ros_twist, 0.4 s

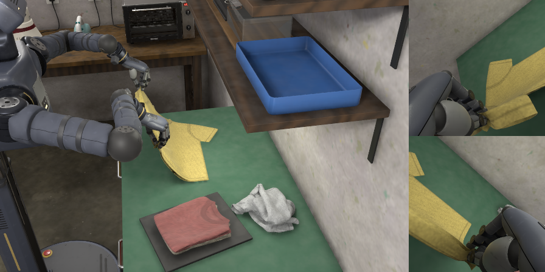R 480 -42 980, 2 -1 -100, 100 0 2, 0, tips 14 38 125, 22 52 126, 2 51 126, -12 47 122, -28 49 109. L 453 272 1042, 2 0 -100, -100 0 -2, 0, tips 14 -39 125, 22 -50 126, 4 -50 125, -12 -47 122, -27 -49 109. Base. Camera 389 -1311 1856, 16 81 -56, 98 -21 -2

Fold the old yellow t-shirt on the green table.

right_twist: {linear: {x: -0.029, y: -0.007, z: 0.100}, angular: {x: 0.01, y: -0.07, z: 0.00}}
right_gripper: {position: 0.000}
right_thumb: {thumb_x: 0.000, thumb_y: 0.000, thumb_z: 0.000}
right_index: {index_x: 0.000, index_y: 0.000, index_z: 0.000}
right_middle: {middle_x: 0.000, middle_y: 0.000, middle_z: 0.000}
right_ring: {ring_x: 0.000, ring_y: 0.000, ring_z: 0.000}
right_little: {little_x: 0.000, little_y: 0.000, little_z: 0.000}
left_twist: {linear: {x: -0.004, y: -0.011, z: 0.121}, angular: {x: 0.00, y: -0.06, z: 0.00}}
left_gripper: {position: 0.000}
left_thumb: {thumb_x: 0.000, thumb_y: 0.000, thumb_z: 0.000}
left_index: {index_x: 0.000, index_y: 0.000, index_z: 0.000}
left_middle: {middle_x: 0.000, middle_y: 0.000, middle_z: 0.000}
left_ring: {ring_x: 0.000, ring_y: 0.000, ring_z: 0.000}
left_little: {little_x: 0.000, little_y: 0.000, little_z: 0.000}
cmd_vel: {linear: {x: 0.000, y: 0.000}, angular: {z: 0.000}}
